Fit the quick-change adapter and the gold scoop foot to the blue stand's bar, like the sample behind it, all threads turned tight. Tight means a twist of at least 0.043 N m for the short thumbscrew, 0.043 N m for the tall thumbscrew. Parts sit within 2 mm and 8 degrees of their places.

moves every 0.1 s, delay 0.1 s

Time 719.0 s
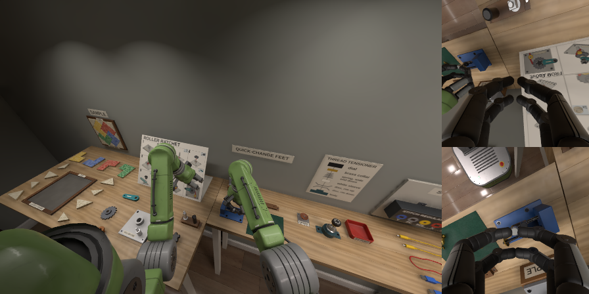C536 R513668350500600500431500572007t518488630i518511630m482506629r482494629e532611275 L465643367533590529420511558004t518510647i518490646m482490646r482510646e449633287

R505500495500538500500e502501497
R503500496501533500500e502503497
R502500496500529500500e501502498
R501500496500527500500e501499498
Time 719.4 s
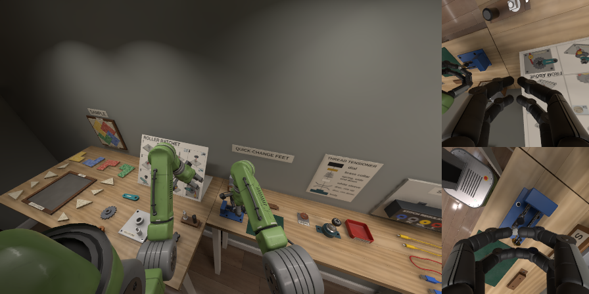C536 R515668349500600500478500597007t518489630i518511631m482506629r482494629e533610274 L465642367533590529420511558004t518510647i518490646m482490646r482510646e449632287

R501500496500527500500e500500498
R500500495500527500500e500502497
R500501495500527500500e500503497
R499501495500526500500
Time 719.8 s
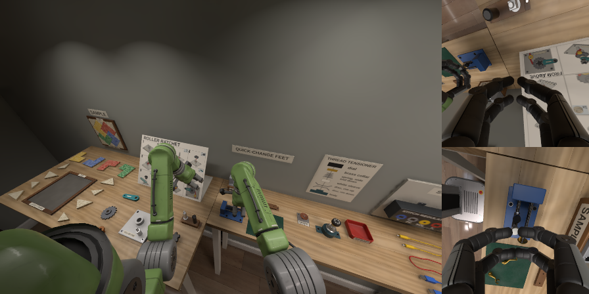C536 R515668348499600500516500599006t518489630i518512631m482506629r482494629e533611273 L465643367533590529420511558004t518510647i518490646m482490646r482510646e449633287

R499501495500527500500
R498501495500526500500
R498501496500524499500e499503498
R498501497500518499500e499505500
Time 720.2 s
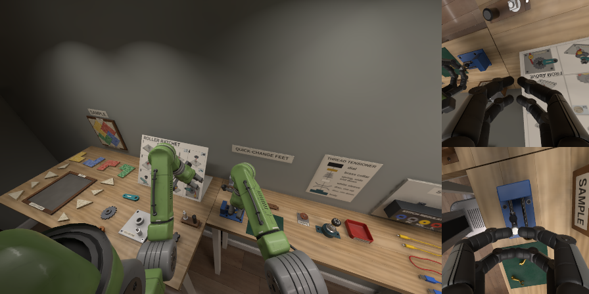C536 R515668346499600501552500586007t518489630i518512631m482506629r482494629e533610271 L465642367533590529420511558004t518510647i518490646m482490646r482510646e449633287

R499501498500509500500
Ri500483489
hold
hold
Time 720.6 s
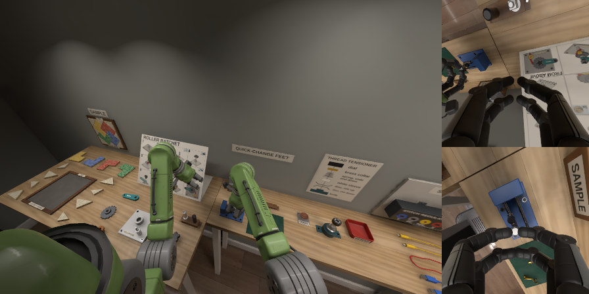C536 R514667346500600501565500576006t518489630i518512631m482506629r482494629e533610270 L465642367533590529420511558004t518510647i518490646m482490646r482510646e449632287

Rt500505498i500490495m500492496r500508496
Rt500500501i500499500m500499500r500501500
Rt500499500i500501500m500501500r500499500
R500501498t500498500i500502500m500502500r500498500
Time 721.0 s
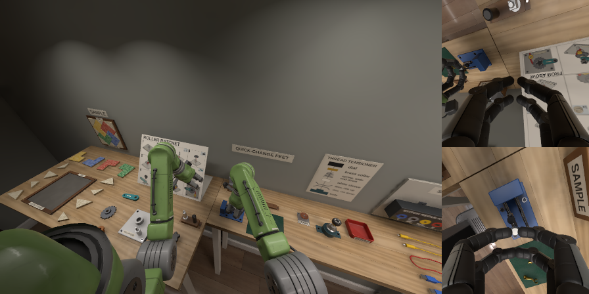C536 R514667346500600501565500576007t518488630i518512631m482506630r482494630e533610270 L465642367533590529420511558004t518510647i518490646m482490646r482510646e449632287

Rt500497500i500502500m500502500r500498500
Rt500497500i500503500m500503500r500497500
Rt500495500i500504500m500508500r500493500
R501499499500500500500t500498500i500503500
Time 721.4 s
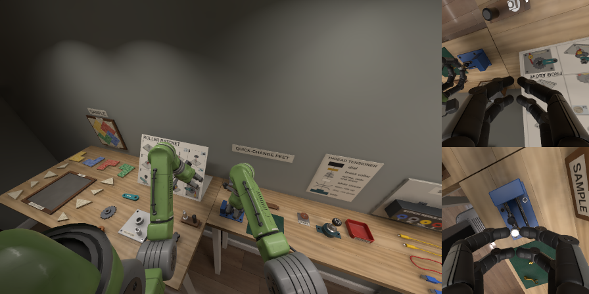C536 R514668345500600501565500576013t518485630i518515631m482509630r482491630e533611270 L465642367533590529420511558004t518510647i518490646m482490646r482510646e449632287

Ri500501500
Rt500501500m500503501r500497501
R501496498501500499500t500501500
R502491498502499499500
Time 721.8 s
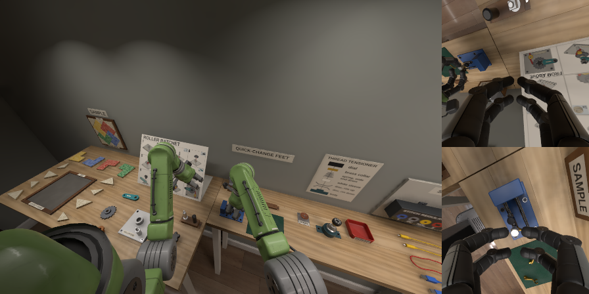C536 R514668346500600501565500576017t518483630i518517631m482515630r482485630e533610270 L465642367533590529420511558004t518510647i518490646m482490646r482510646e449632287

R503490496506496497500
R506494494512493493500
R509499492519490489500
R511501491523487487500
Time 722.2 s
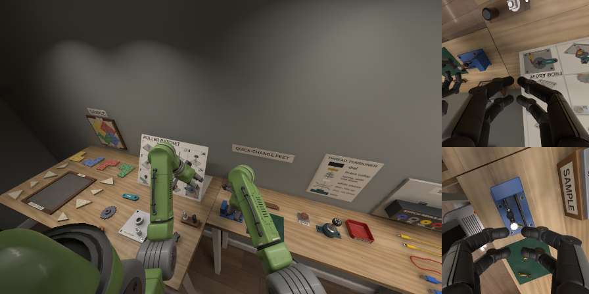C536 R516665344506599513559486580016t518484630i518517631m482516631r482484631e533613265 L465642366533590529420511558004t518510647i518490646m482490646r482510646e449632287

R512503492525486486500
R511506495525486486500
R509511500523487486500
R506514505520489488500
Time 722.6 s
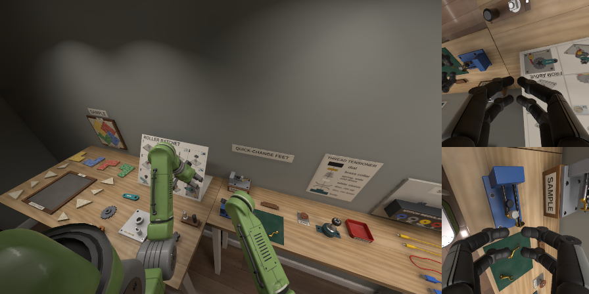C536 R521666344519586548537449578016t518484630i518516631m482516631r482484631e536626246 L465642367533590529420511558004t518510647i518490646m482490646r482510646e449632288

R505516509514492492500
R504515509508496496500
R503510507
hold
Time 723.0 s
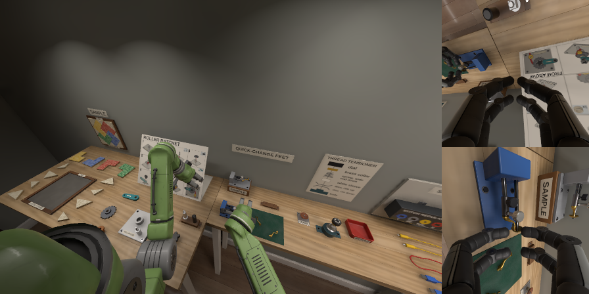C536 R523672348522574564524433570016t518484630i518516631m482516631r482484631e539634237 L465642367533590529420511558004t518510647i518490646m482490646r482510646e449632288

hold
hold
R500500499
R500500499500499500500
R498500501
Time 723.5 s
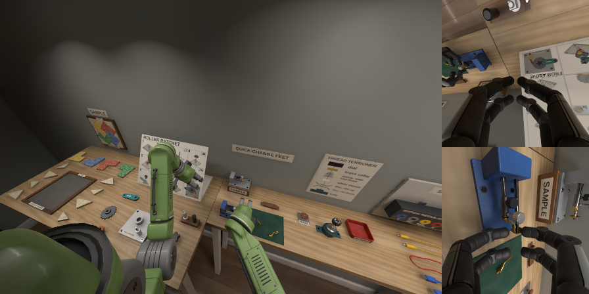C536 R523673348521574564524433570016t518484630i518516631m482516631r482484631e539634238 L465642367533590529420511558004t518510647i518490646m482490646r482510646e449632288

R496500502
R495499501
R497499500
R498498500
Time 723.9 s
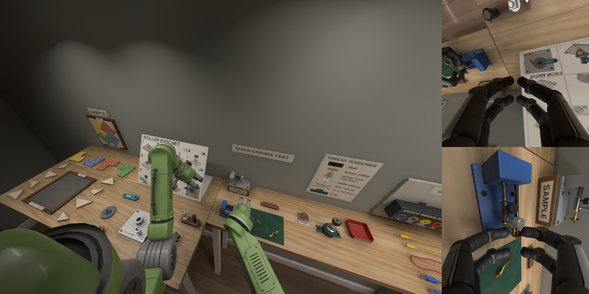C536 R521673349521574564523433570016t518484630i518516631m482516631r482484631e538634239 L465642367533590529420511558004t518510647i518490646m482490646r482510646e449632287

R498499500
R499499500
hold
hold
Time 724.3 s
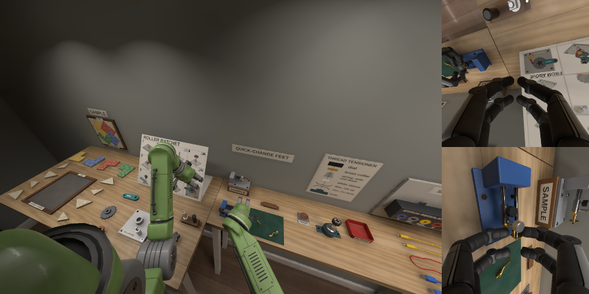C536 R520673350521574564523433570016t518484630i518516631m482516631r482484631e538634239 L465642367533590529420511558004t518510647i518490646m482490646r482510646e449632288

R501499499
R502500498
R504499496
R505497493
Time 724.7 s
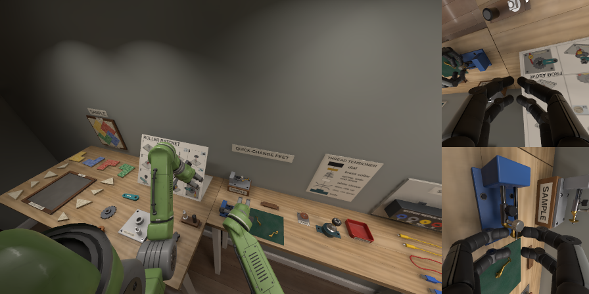C536 R521673349521574564523433570016t518484630i518516631m482516631r482484631e538634239 L465642367533590529420511558004t518510647i518490646m482490646r482510646e449632288

R503491489
R499485486
R497484486
R498487488
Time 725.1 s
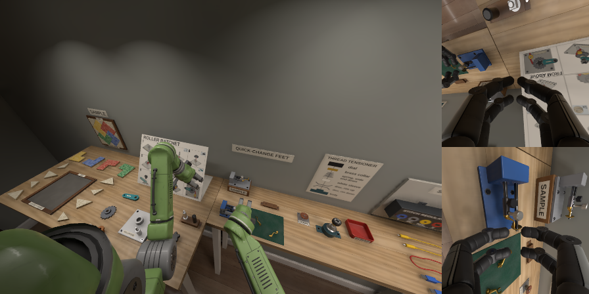C536 R521669345521574564523433570016t518484630i518516631m482516631r482484631e539633236 L465642367533590529420511558004t518510647i518490646m482490646r482510646e449632288

R499492493
R500496497
hold
hold
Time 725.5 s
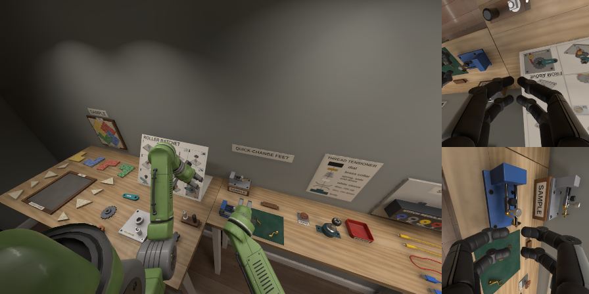C536 R521666343521574564523433570016t518484630i518516631m482516631r482484631e540633234 L465642367533590529420511558004t518510647i518490646m482490646r482510646e449632288

R502495494t500497500i500502500m500503500r500497500
R504489488t500493500i500507500m500508500r500492500
R509483480500498501500m500507500r500493500
R515478475500495503500e513499475 Le500499501
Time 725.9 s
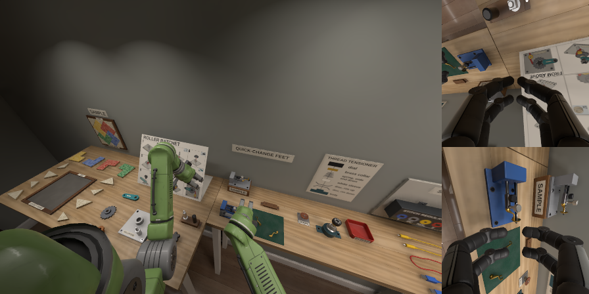C536 R522663340521574564523433570024t518480631i518520631m482520631r482480631e541632232 L465642367533590529420511558004t518510647i518490646m482490646r482510646e449632287

R525476470501489505500
R532474469502484508500
R533476471502483508500
R529479475502484508500
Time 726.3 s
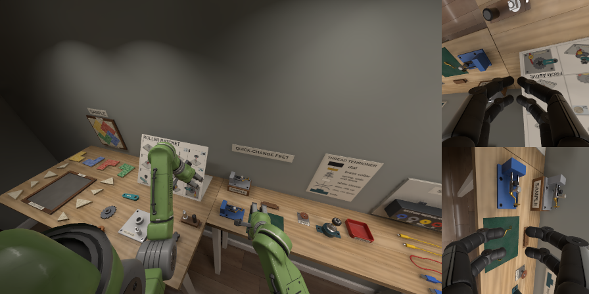C536 R531653329503574567517433573030t518477630i518523631m482523631r482477631e547631218 L465641367533590529420511558004t518510647i518490646m482490646r482510646e449632288

R522485482502487506500
R515489488501491504500
R508494494500495502500
R503498497
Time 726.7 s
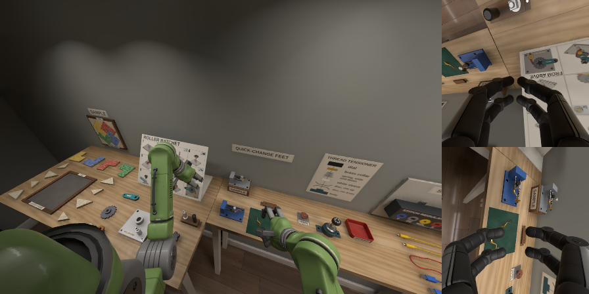C536 R539647322486572568509433574030t518477630i518523631m482523631r482477631e545629208 L465641367533590529420511558004t518510647i518490646m482490646r482510646e449632288

hold
hold
hold
hold
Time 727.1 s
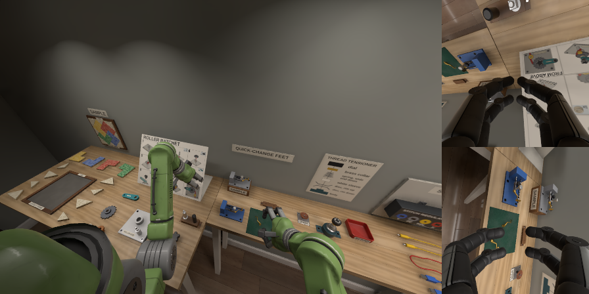C536 R539647322485572567509433574030t518477630i518523631m482523631r482477631e544628207 L465641367533590529420511558004t518510647i518490646m482490646r482510646e449632288

hold
hold
hold
hold
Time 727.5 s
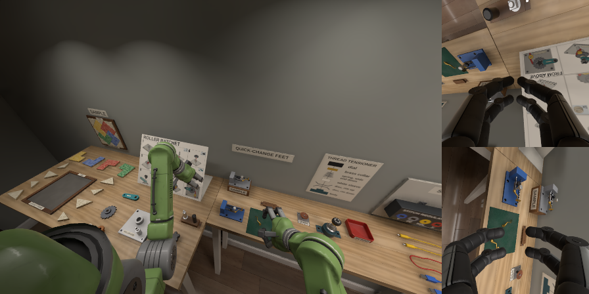C536 R539647322485572567509433574030t518477630i518523631m482523631r482477631e544628207 L465641367533590529420511558004t518510647i518490646m482490646r482510646e449632288

done
